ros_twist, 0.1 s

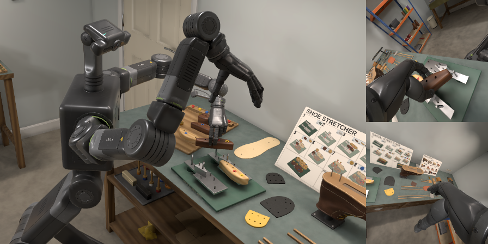R 423 -306 578, 0 0 -100, 100 0 0, 96, tips 15 -12 123, 21 106 124, 4 106 125, -13 107 122, -28 104 102. L 458 180 163, -1 -5 -100, 5 100 -5, 37, tips 15 -21 124, 24 -73 125, 7 -73 125, -10 -43 56, -22 -42 51. Base. Camera 212 -1266 1022, 7 88 -47, 100 -5 6

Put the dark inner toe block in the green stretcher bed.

right_twist: {linear: {x: 0.000, y: 0.000, z: 0.000}, angular: {x: 0.00, y: 0.00, z: 0.00}}
right_gripper: {position: 0.096}
right_thumb: {thumb_x: 0.000, thumb_y: 0.000, thumb_z: 0.000}
right_index: {index_x: 0.000, index_y: 0.000, index_z: 0.000}
right_middle: {middle_x: 0.000, middle_y: 0.000, middle_z: 0.000}
right_ring: {ring_x: 0.000, ring_y: 0.000, ring_z: 0.000}
right_little: {little_x: 0.000, little_y: 0.000, little_z: 0.000}
left_twist: {linear: {x: 0.013, y: -0.163, z: 0.003}, angular: {x: -0.03, y: -0.09, z: -1.30}}
left_gripper: {position: 0.022}
left_thumb: {thumb_x: 0.000, thumb_y: 0.000, thumb_z: 0.000}
left_index: {index_x: 0.000, index_y: 0.000, index_z: 0.000}
left_middle: {middle_x: 0.000, middle_y: 0.000, middle_z: 0.000}
left_ring: {ring_x: 0.000, ring_y: 0.000, ring_z: 0.000}
left_little: {little_x: 0.000, little_y: 0.000, little_z: 0.000}
cmd_vel: {linear: {x: 0.000, y: 0.000}, angular: {z: 0.00}}
